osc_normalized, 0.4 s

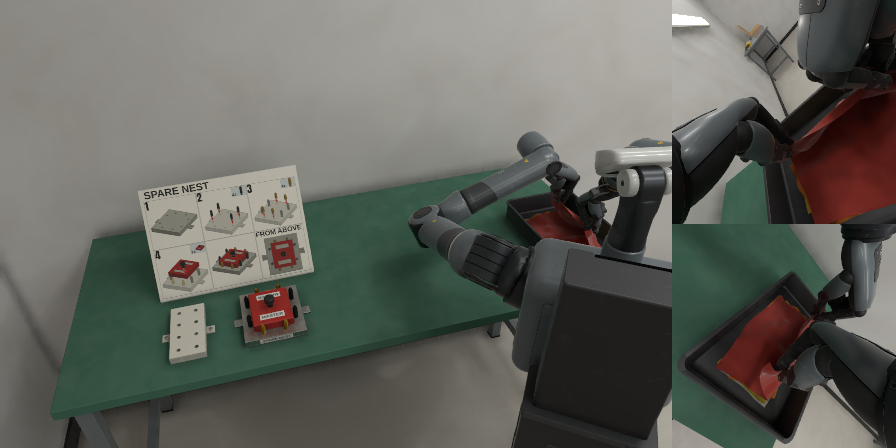R 503 18 920, -13 -25 -96, 72 64 -26, 0, tips 11 42 123, 24 49 124, 6 45 64, -14 43 57. L 622 109 926, 14 1 -99, -61 79 -7, 0, tips 15 -41 124, 24 -52 125, 6 -45 63, -14 -43 56. Base. Camera -802 129 1778, 73 36 -58, 41 -91 -6

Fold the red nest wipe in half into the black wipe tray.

[-0.059, 0.076, -0.057, -0.067, -0.098, 0.086, 1.00, 0.000, 0.000, 0.000, 0.000, 0.000, 0.000, 0.000, 0.000, 0.000, 0.000, 0.000, 0.000, -0.057, 0.078, -0.062, -0.052, -0.008, 0.000, 1.00, 0.000, 0.000, 0.000, 0.000, 0.000, 0.000, 0.000, 0.000, 0.000, 0.000, 0.000, 0.000, 0.000, 0.000, 0.000]
